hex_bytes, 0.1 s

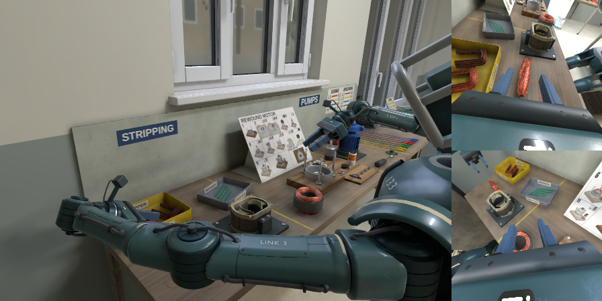R 300 300 930, -79 61 -11, -14 0 99, 44. L -172 409 619, 70 45 55, 62 0 -79, 54. Base. Camera 521, 0 32 95, 100 0 0

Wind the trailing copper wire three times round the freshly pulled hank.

80080080080080080099A75F804851800800800836800800800
